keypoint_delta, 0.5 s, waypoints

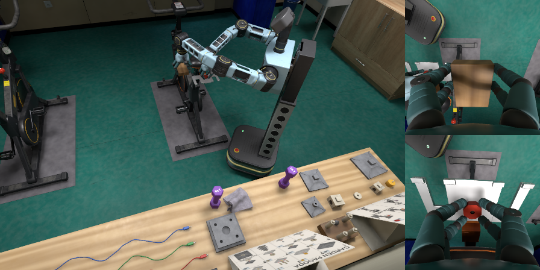R 73 1127 1466, -6 98 17, -94 1 -35, 20, tips 18 -18 131, 19 18 131, -19 18 131, -19 -18 131. L -89 976 1320, 0 100 0, -95 0 -31, 64, tips 19 40 131, 19 -40 131, -19 -40 131, -19 40 131. Base. Camera 1206, 3 78 62, 100 -4 0

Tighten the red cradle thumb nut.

R497502507494503477516502497t500507498i500490497m500488497r500512496 L500499500514501506487501496t500483498i498527495m498528495r498473495 B500500500
